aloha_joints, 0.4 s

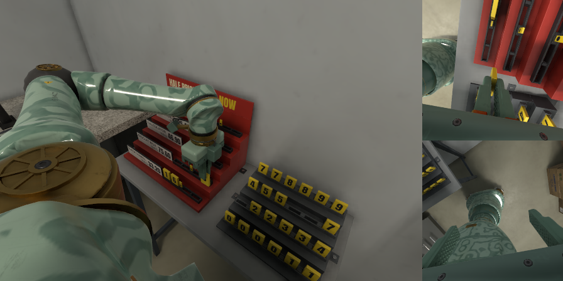R joints 135 41 -80 117 -96 132 -144, 313 -153 427, 0 0 -100, 0 -100 0, 110. L joints 91 94 -93 130 -126 98 -66, 322 406 129, 1 0 -100, 96 30 0, 7. Torso joints 325. Base. Head 56 38. Camera 119 72 553, 44 65 -62, 83 -56 0
[1.584, 1.633, -1.630, 2.272, -2.204, 1.710, -1.146, 0.06, 2.351, 0.712, -1.399, 2.047, -1.682, 2.312, -2.509, 1.00, 0.325, 0.000, 0.000, 0.000, 0.979, 0.669]

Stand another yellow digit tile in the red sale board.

[1.493, 1.790, -1.719, 2.230, -2.195, 1.502, -1.241, 0.00, 2.352, 0.712, -1.400, 2.047, -1.683, 2.312, -2.510, 1.00, 0.325, 0.000, 0.000, 0.000, 0.977, 0.669]
